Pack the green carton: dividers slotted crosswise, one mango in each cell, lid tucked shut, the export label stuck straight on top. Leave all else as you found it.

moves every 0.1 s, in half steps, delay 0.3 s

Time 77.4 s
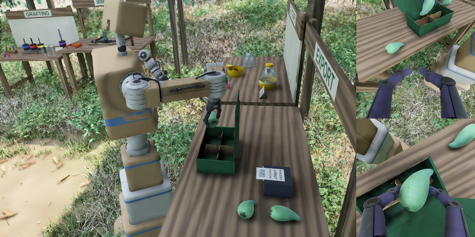C530 R526690569494598518571491570053t500464646i500533646e522610505 L473685655550569448428500431014t500515646i500485647e385635683

R498546503497500500500e491516524
R496556505497500500500e490526528
R498558503498500499500
R497558500
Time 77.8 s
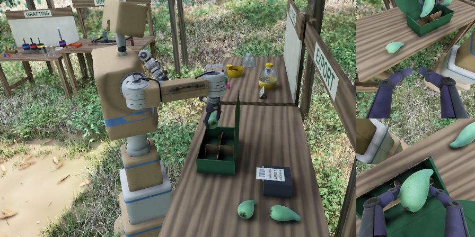C530 R526695570495598517571492570053t500464646i500533646e522612508 L473685655550569448428500431014t500515646i500485647e385635683

R498556499
R498558496
R498548496
R497540498
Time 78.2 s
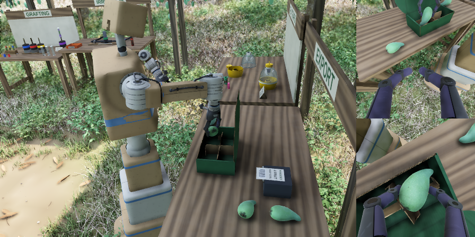C530 R526707571494599516571493570053t500464646i500533646e520619511 L473685655550569448428500431014t500515646i500485647e385635683

R498534499
R500526497
R498514496
hold
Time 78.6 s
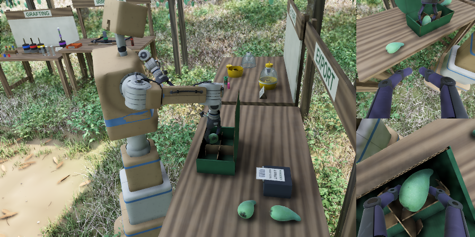C530 R526718571494599516571493570053t500464646i500533646e518625513 L473685655550569448428500431014t500515646i500485647e385635683

R497498498
hold
Rt500509499i500486498
Rt500503500i500495500
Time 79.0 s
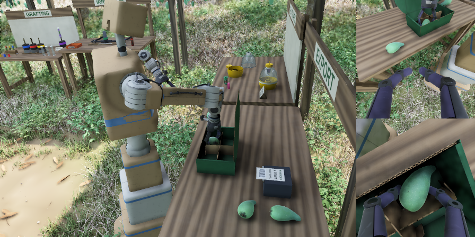C530 R526721571495599516571492570053t500463646i500533646e517627513 L473685655550569448428500431014t500515646i500485647e385635683

Rt500499500i500501500
Rt500497500i500503500
Rt500495500i500505500
Rt500495500i500506500
Rt500498500
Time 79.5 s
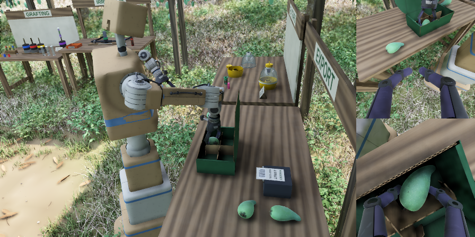C530 R526721571495599516571492570057t500462646i500535647e517627513 L473685655550569448428500431014t500515646i500485647e385635683

Ri500502500
Rt500501500
hold
hold
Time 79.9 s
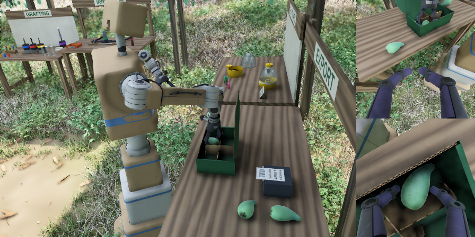C530 R526721571495599516571493570066t500458646i500541647e517627513 L473685655550569448428500431014t500515646i500485647e385635683

R498472499
R498446499
R500426497
R497422490
R495426468500502503500
R495440439502506507500
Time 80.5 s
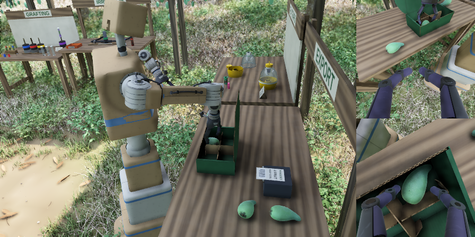C530 R526712571495599516571492570066t500458646i500541647e519622511 L473685655550569448428500431014t500515646i500485647e385635683

R491456411504508508500
R488468396504506508500 L498496496
R484476388505506509500
R484480388505508509500e493492377
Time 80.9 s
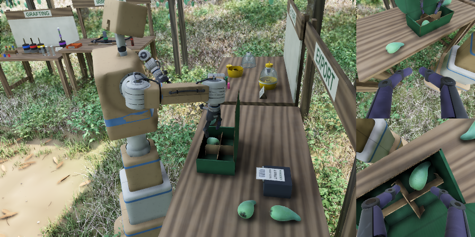C530 R525700561493598518573493568066t500458646i500541647e523616497 L473685655550569448428500431014t500515646i500485647e385635683

R482486388507508508500e482496375
R479490389508510509500e470496377
R476498389510512513500
R474504388512516514500
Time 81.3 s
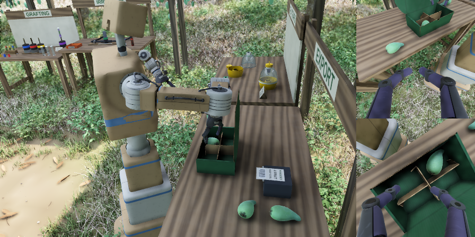C530 R522696538489597523577494563066t500458646i500541647e522615471 L473685655550569448428500431014t500515646i500485647e385635683

R473514389516520515500
R478520390519522515500
R489526389520526513500
R502526392518526512500
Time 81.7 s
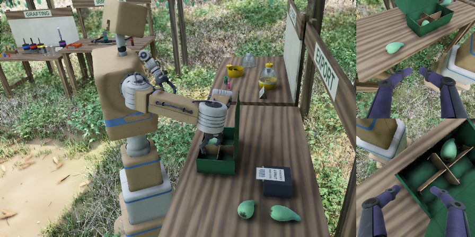C530 R517697516484593533584496554066t500458646i500541647e511616445 L473685655550569448428500431014t500515646i500485647e385635683

R516524390517526511500
R529518393515522507500
R540512399509520505500
R547510399506518502500
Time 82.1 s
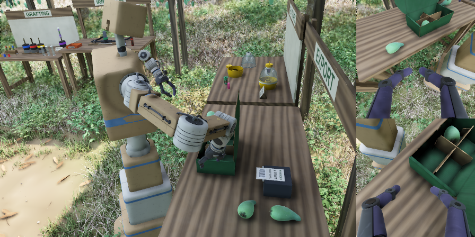C530 R518702494483586548593498537066t500458646i500541647e493616428 L473685655550569448428500431014t500515646i500485647e385635683

R550508402503518502500
R553506401503518502500
R553504407502518501500e528504520
R556506404502518501500e544508535
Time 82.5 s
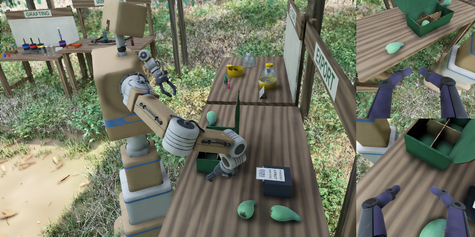C530 R527704473488583555597498524066t500458646i500541647e490615425 L473685655550569448428500431014t500515646i500485647e385635683

R556508407499520502500
R553508417499522502500
R543508440497522500500
R527506466497518500500
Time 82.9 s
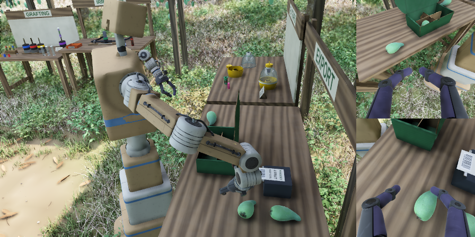C530 R539706454494581558599500512066t500458646i500541647e498618431 L473685655550569448428500431014t500515646i500485647e385635683

R510504485497512500500
hold
hold
R499498502
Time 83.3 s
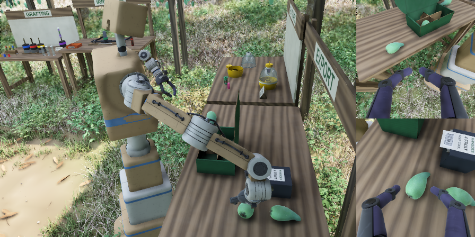C530 R545708445500582558600500499066t500458646i500541647e504622438 L473685655550569448428500431014t500515646i500485647e385635683

R499502502t500494500i500506500
R499520507500502500500t500493500i500507500
R500538513500504500500
R501548518500504500500
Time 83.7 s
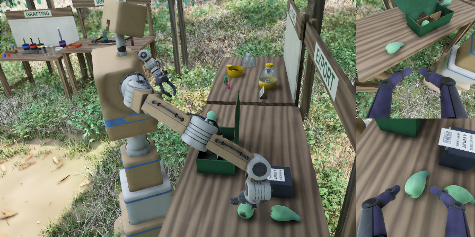C530 R545708445501582557600500498068t500457646i500541647e504622438 L473685655550569448428500431014t500515646i500485647e385635683

R501550518500504500500i500502500
R499544517
R497538513
R499522507
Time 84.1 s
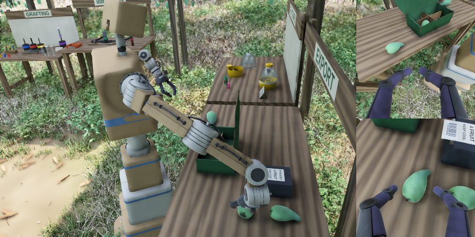C530 R546718448502582557600501496079t500451646i500547647e505630442 L473685655550569448428500431014t500515646i500485647e385635683

hold
hold
hold
hold
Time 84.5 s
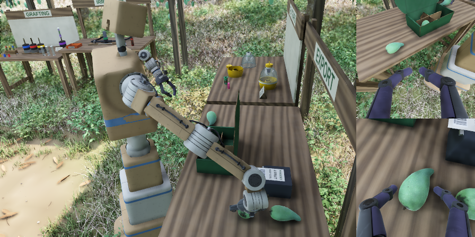C530 R546723450502582557600500496080t500451646i500548647e505634445 L473685655550569448428500431014t500515646i500485647e385635683

hold
R498496503
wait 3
Rt500505500i500496500
hold
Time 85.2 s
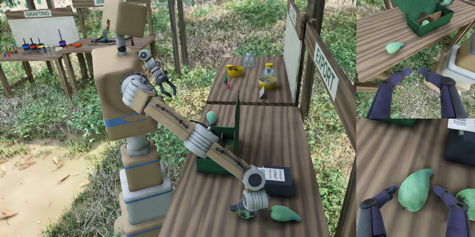C530 R546723450502582557600500495080t500451646i500548647e505634445 L473685655550569448428500431014t500515646i500485647e385635683

Ri500495500
Rt500503500i500495500
Rt500504500i500495500
Rt500504500i500495500
Rt500505500i500495500
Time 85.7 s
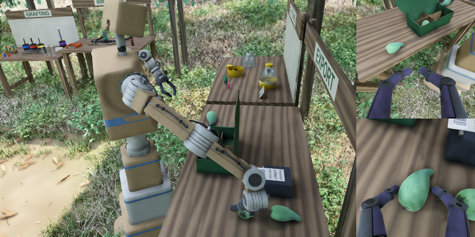C530 R546723450502582557600500495070t500456646i500543647e505634445 L473685655550569448428500431014t500515646i500485647e385635683

Rt500505500i500495500
Rt500505500i500495500
Rt500501500i500499500
Rt500504499i500493499
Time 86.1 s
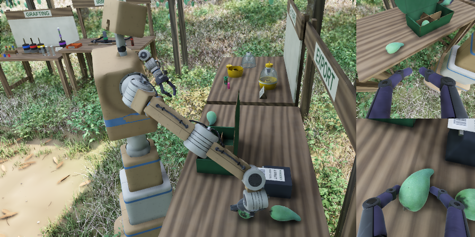C530 R546723450502582557600500495059t500462646i500538647e505634445 L473685655550569448428500431014t500515646i500485647e385635683

Rt500509498i500486497
Rt500512498i500481496
hold
Rt500512498i500481496
Rt500512498
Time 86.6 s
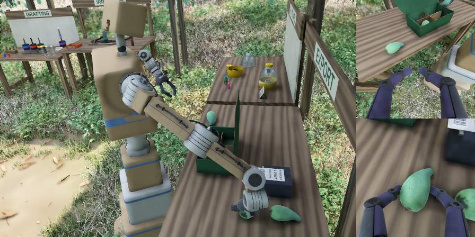C530 R546723450502582557600500495054t500464646i500535646e505634445 L473685655550569448428500431014t500515646i500485647e385635683

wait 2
R499478502498498499500
R495460506497494500500
R480448522493486502500
R462444541489476501500
R447440560487472500500
R437440573487472500500
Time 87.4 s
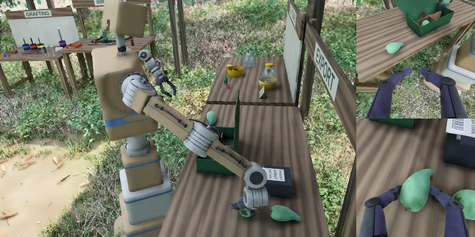C530 R546719451501583556600500498053t500465646i500534646e503628440 L473685655550569448428500431014t500515646i500485647e385635683

R434446580489476501500e461460462
R436448584490478500500
R435450591492476501500
R438452591492474501500
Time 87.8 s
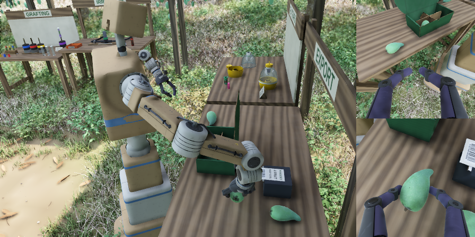C530 R535708463491588546599501516053t500465646i500534646e493618428 L473685655550569448428500431014t500515646i500485647e385635683

R444452596492472501500
R452454595493472499500
R463454601491468498500e561502549
R473458604488466498500e585484573
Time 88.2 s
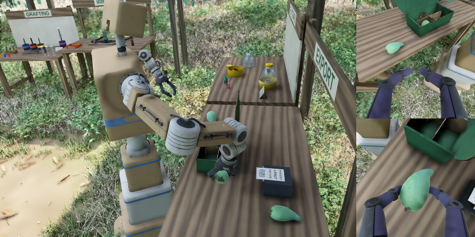C530 R523698480485592537595502533053t500465646i500534646e492615427 L473685655550569448428500431014t500515646i500485647e385635683

R485466606485466496500e598470598
R494476610483466492500e598462621
R500494610482472491500e584456638
R501512611480478487500e575454662 Le502500501
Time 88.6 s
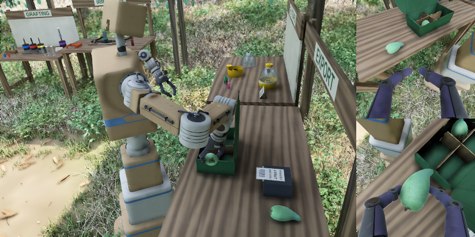C530 R516690501479594526585504553053t500465646i500534646e508612441 L473685655550569448428500431014t500515646i500485647e385635683

R501526598475486483500e552456669
R501532588475490480500e529470672
R501528557479494481500e512488627
R498522529484498485500e501498585
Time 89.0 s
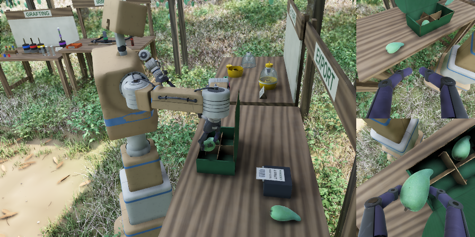C530 R516691523484598508574507567053t500465646i500534646e523603473 L473685655550569448428500431014t500515646i500485647e385634683

R497512508492500491500e499498543
hold
hold
hold
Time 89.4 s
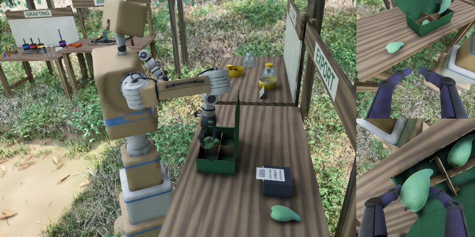C530 R517697534495600493573508568053t500465646i500534646e524602492 L473685655550569448428500431014t500515646i500485647e385635683

hold
hold
R498498496
hold
hold
